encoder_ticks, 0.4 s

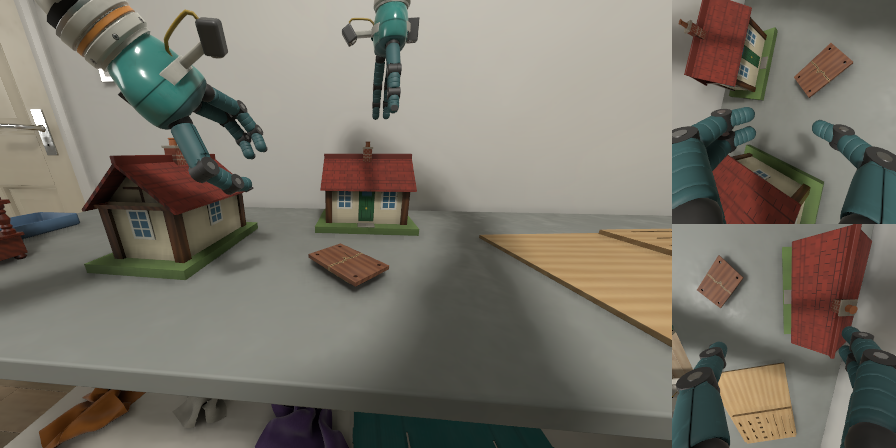R joints 78 111 -32 101 108 -104 69, 421 -474 263, 2 -6 -100, 66 -75 6, 126, tips 0 -74 146, 12 71 147, -12 71 147. L joints 108 30 -64 94 -92 55 -145, 459 -210 165, 0 -70 -71, -64 55 -54, 59, tips 0 39 137, 12 -38 138, -12 -38 138. Torso joints 378. Base. Head -46 18. Camera 159 -67 184, 66 -68 -31, -72 -70 0
2940,3309,1678,3194,3273,866,2835,126,0,-74,146,12,71,147,-12,71,147,3280,2391,1316,3122,998,2668,404,59,0,39,137,12,-38,138,-12,-38,138,378,0,0,2048,1527,2253

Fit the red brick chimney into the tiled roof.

2931,3351,1674,3240,3316,893,2852,126,0,-75,146,12,74,146,-12,74,146,3281,2391,1316,3122,997,2668,405,59,0,38,137,12,-38,139,-12,-37,138,377,0,0,2048,1527,2253
